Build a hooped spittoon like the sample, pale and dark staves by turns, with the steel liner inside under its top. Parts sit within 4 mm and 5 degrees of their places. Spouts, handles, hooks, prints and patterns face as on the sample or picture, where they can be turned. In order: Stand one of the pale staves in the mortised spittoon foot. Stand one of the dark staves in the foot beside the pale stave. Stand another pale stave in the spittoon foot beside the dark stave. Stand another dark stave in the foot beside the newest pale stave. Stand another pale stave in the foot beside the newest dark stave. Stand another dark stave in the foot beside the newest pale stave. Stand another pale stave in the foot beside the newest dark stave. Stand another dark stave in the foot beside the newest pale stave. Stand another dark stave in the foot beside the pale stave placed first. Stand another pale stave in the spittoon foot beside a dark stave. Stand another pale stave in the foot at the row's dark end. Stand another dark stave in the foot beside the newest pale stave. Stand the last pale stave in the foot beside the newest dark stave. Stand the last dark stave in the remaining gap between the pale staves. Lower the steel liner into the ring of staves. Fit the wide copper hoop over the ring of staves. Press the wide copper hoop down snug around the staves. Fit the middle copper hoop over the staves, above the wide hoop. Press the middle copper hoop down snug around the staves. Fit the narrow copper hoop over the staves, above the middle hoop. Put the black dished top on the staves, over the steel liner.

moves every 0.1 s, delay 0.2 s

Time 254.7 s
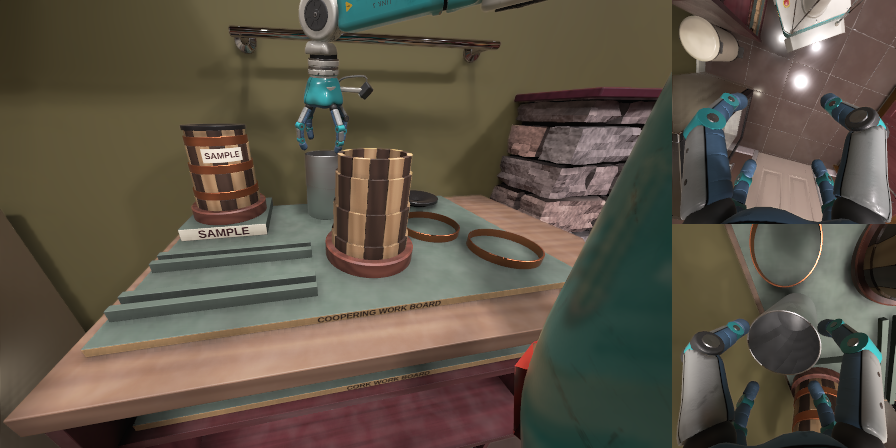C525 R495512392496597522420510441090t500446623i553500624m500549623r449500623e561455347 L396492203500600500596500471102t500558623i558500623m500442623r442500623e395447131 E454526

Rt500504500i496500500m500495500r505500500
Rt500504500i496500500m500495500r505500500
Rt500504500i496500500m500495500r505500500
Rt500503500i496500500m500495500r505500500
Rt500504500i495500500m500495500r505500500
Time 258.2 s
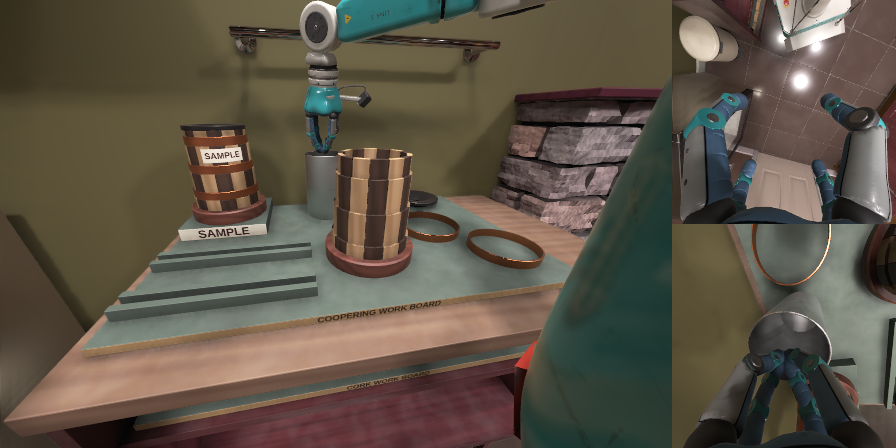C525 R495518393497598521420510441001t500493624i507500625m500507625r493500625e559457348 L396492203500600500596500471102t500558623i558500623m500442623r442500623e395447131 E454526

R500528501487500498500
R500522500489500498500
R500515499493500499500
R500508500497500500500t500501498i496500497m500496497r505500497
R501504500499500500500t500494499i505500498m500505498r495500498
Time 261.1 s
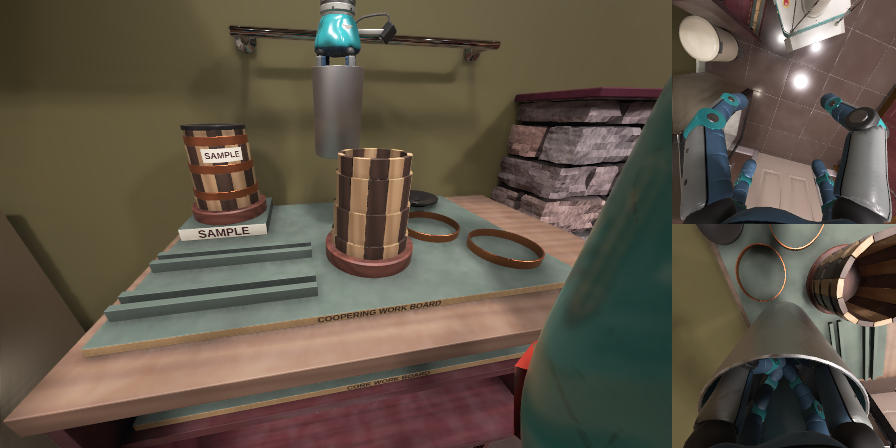C525 R504487374499600506421503439000t500494619i508500620m500504619r494500620e570445343 L396492203500600500596500471102t500558623i558500623m500442623r442500623e395447131 E454526

R518486462498500500500t500464503
R518493460497501500500m500538500
R516498464i539500502m500538499
R512499470498501499500
R509499477
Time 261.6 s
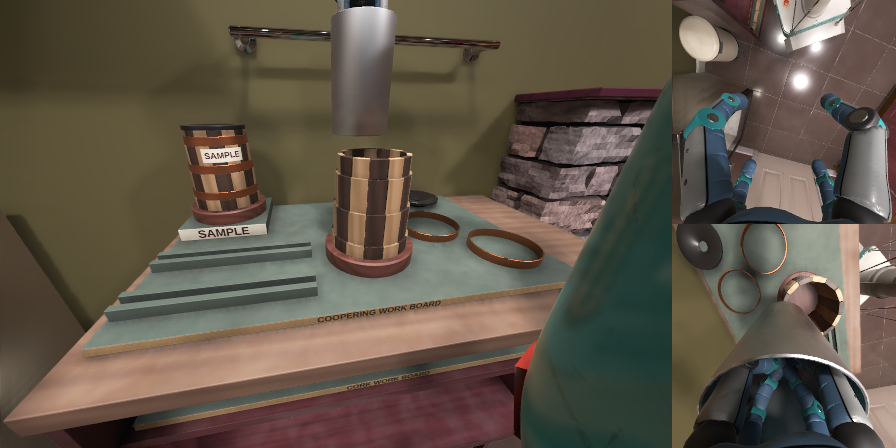C525 R513481354499600502421501439000t500494619i509500621m500504619r494500620e582442339 L396492203500600500596500471102t500558623i558500623m500442623r442500623e395447131 E454526

R508499482
R507499486499500500500
R505499489
R503499493i540500502
R501498497
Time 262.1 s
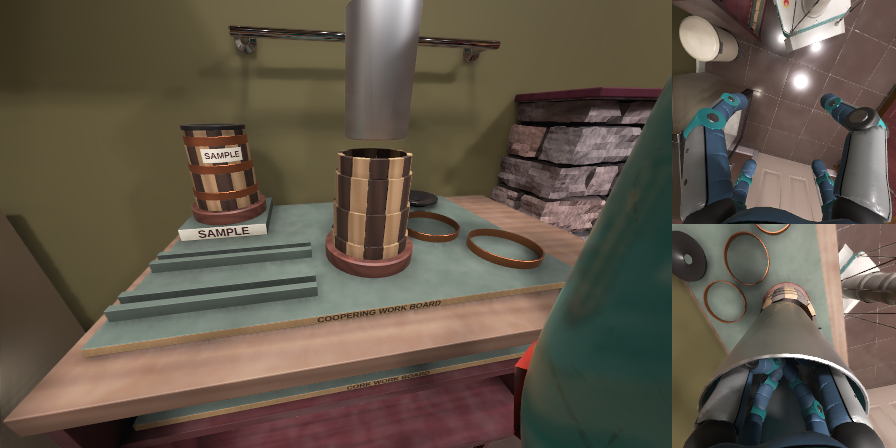C525 R517481345500600500420500440000t500494619i509500620m500504619r494500620e587442336 L396492203500600500596500471102t500558623i558500623m500442623r442500623e395447131 E454526

hold
Rt500463503
hold
hold
hold
Ri541500502
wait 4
Rt500463504
hold
hold
R502501499500500502500
R503504499500500505500
R503505499501500507500
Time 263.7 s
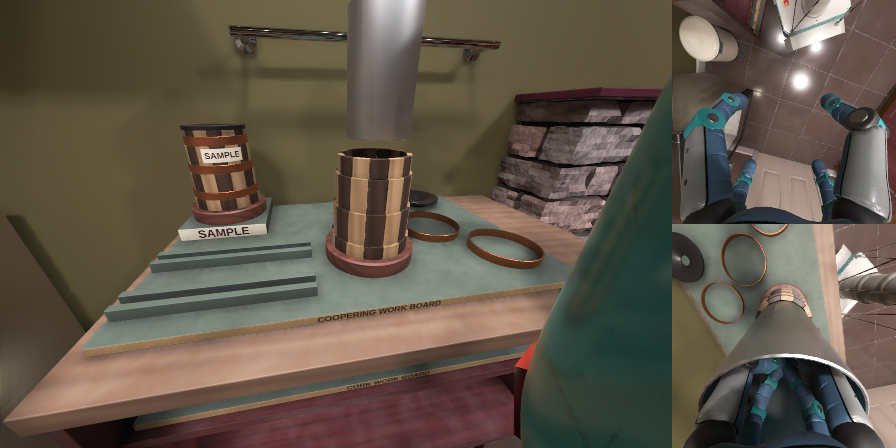C525 R517482344499600500420499440000t500494619i509500620m500504619r494500620e588442336 L396492203500600500596500471102t500558623i558500623m500442623r442500623e395447131 E454526

R503505498501500507500
R503506499500500505500
R503506499
R503504499t500463503
R502503499500500498500
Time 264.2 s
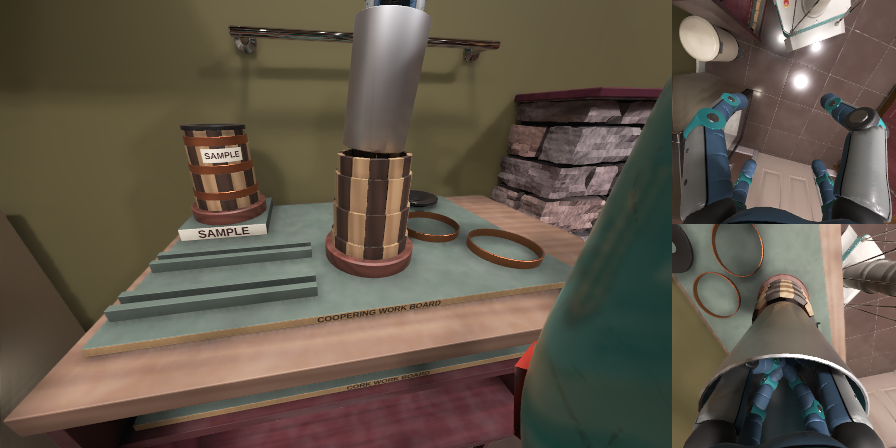C525 R518486344489599501421492440000t500494619i509500620m500504619r494500620e594444333 L396492203500600500596500471102t500558623i558500623m500442623r442500623e395447131 E454526

R499502500500500496500i540500502
R496501500499500494500
R495501500499500495500
R495500500500500496500
R498499500
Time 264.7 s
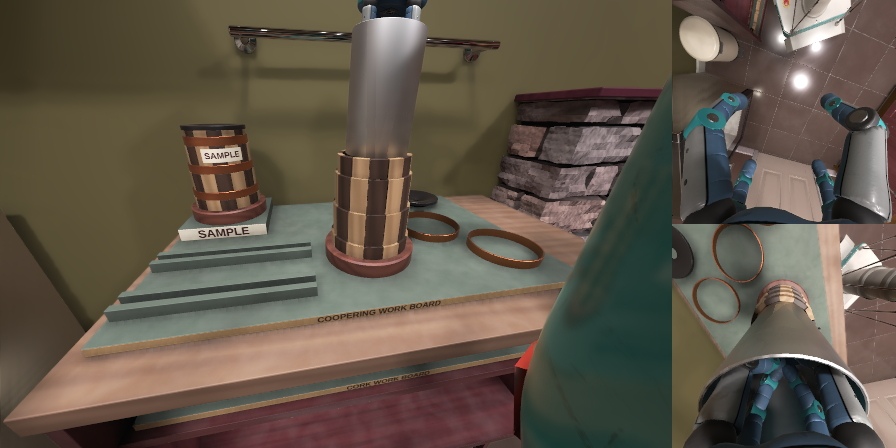C525 R518488344496600500420497440000t500494619i509500620m500504619r494500620e590444335 L396492203500600500596500471102t500558623i558500623m500442623r442500623e395447131 E454526

R500498500500500499500
hold
hold
R500498499
R500500499
R500506499
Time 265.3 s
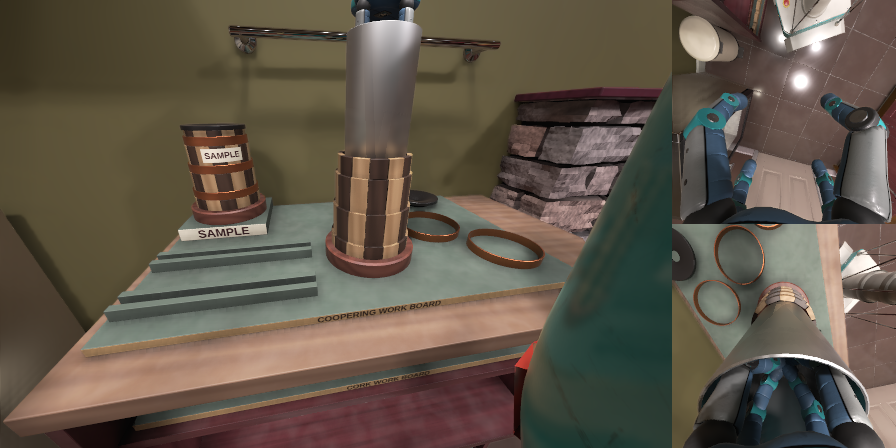C525 R517488344499600500420499440000t500494619i509500620m500504619r494500620e588444336 L396492203500600500596500471102t500558623i558500623m500442623r442500623e395447131 E454526

R501513499
R501522499
R501528499
R501530499e501503501
R500530500
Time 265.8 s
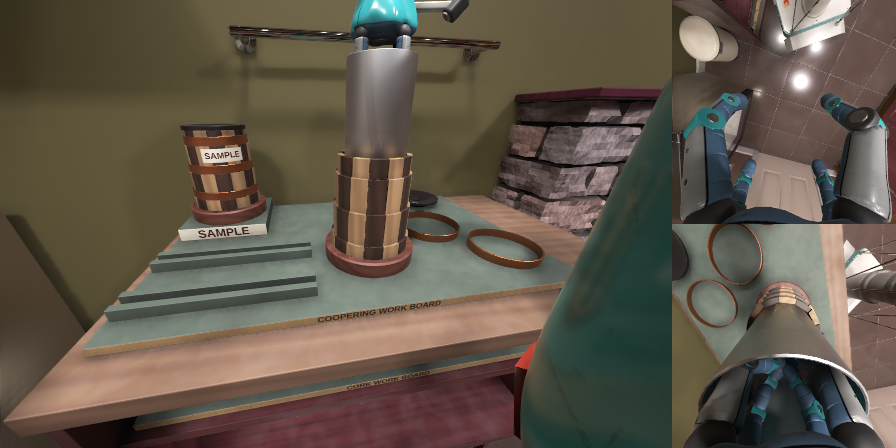C525 R517498344499600500420499440000t500494619i509500620m500504619r494500620e589446337 L396492203500600500596500471102t500558623i558500623m500442623r442500623e395447131 E454526

R500530499
R501531499
R501531499
R500528499
R500523500
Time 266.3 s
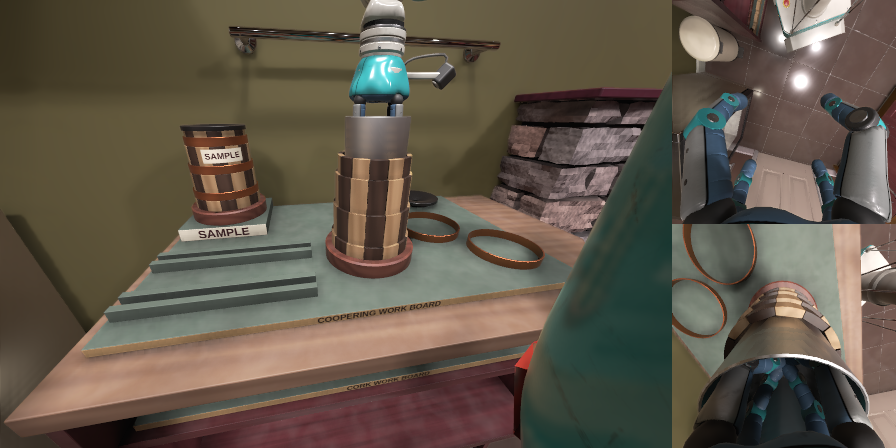C525 R517516344499600500420499440000t500494619i509500620m500504619r494500620e588450339 L396492203500600500596500471102t500558623i558500623m500442623r442500623e395447131 E454526

R500517500
R501510499
R501506499i539500501
R501504499
R500503500
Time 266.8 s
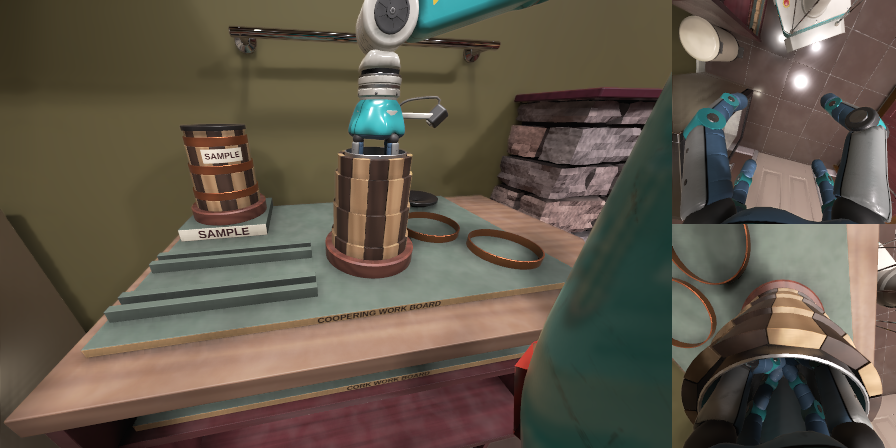C525 R517526344499600500420499440000t500494619i508500620m500504619r494500620e586453340 L396492203500600500596500471102t500558623i558500623m500442623r442500623e395447131 E454526

Ri540500502
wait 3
Rt500488504i513500505m500514504r488500504
R500498500t500493504i507500504m500509504r492500504
Rt500495503i504500503m500508504r494500503
R500497500t500498500i498500498m500501500r501500498
R501493499t500507495i485500490m500488492r515500490
R501486499t500514489i476500482m500479483r524500481
R500475499t500512491i479500485m500481485r522500483
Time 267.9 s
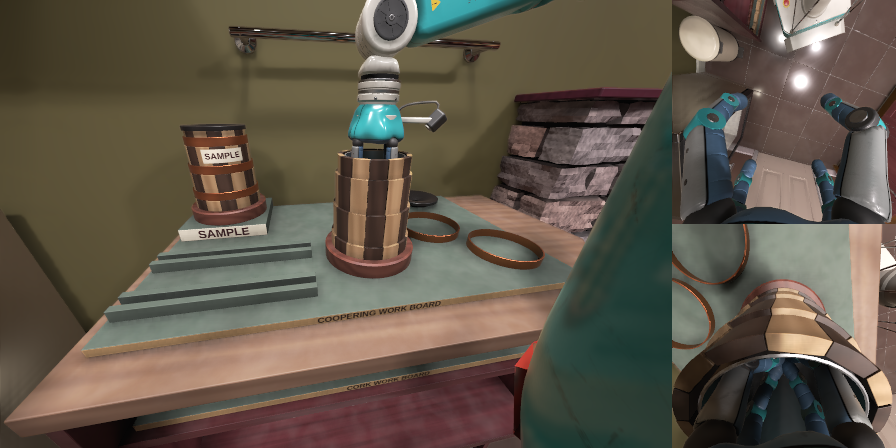C525 R517526344499600500420499440000t500493621i509500622m500505621r493500622e586453340 L396492203500600500596500471102t500558623i558500623m500442623r442500623e395447131 E454526

R500465500r522500484
R501461500t500513492i478500484m500479484r524500482
R501463500t500514491i477500483m500478483r525500481
R501471500m500477482r526500480
R500483499i476500483m500477483
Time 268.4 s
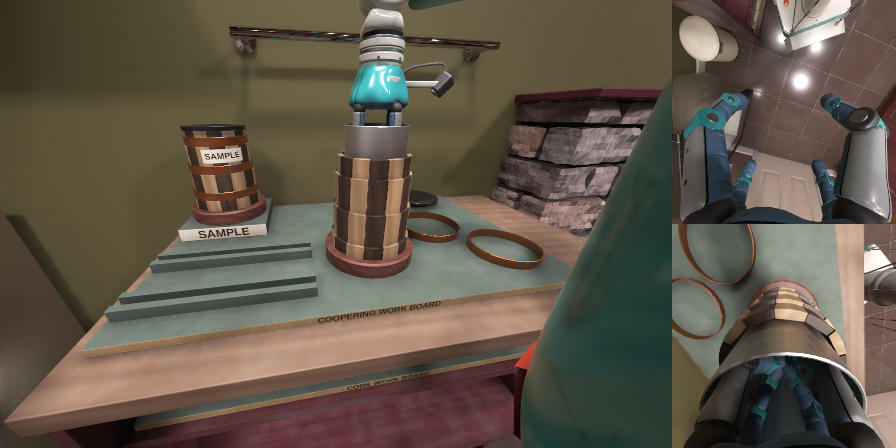C525 R517511344499600500420499440000t500495620i507500620m500504620r493500621e589448338 L396492203500600500596500471102t500558623i558500623m500442623r442500623e395447131 E454526

R500493499i477500483m500478483r525500481
Rt500496502i502500501m500502501r500500501
Rt500503498i491500495m500492495r510500494
Rt500510494i482500488m500483488r520500486
Rt500513492i478500485m500480485r523500483
Rt500504498i487500492m500488493r515500491
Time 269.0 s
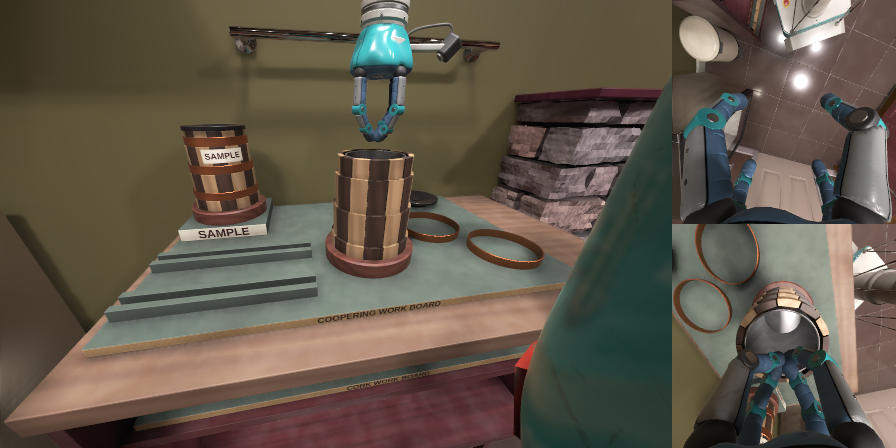C525 R517505344499600500420499440000t500494620i507500621m500504620r493500622e589448337 L396492203500600500596500471102t500558623i558500623m500442623r442500623e395447131 E454526

Rt500471509i521500508m500523509r480500507
Rt500433503i569500502m500571503r431500501
Rt500414486i587500486m500590487r413500486
Rt500431472i575500471m500577471r424500471
Ri542500472m500543472
Rt500484485i520500482m500520482r480500481
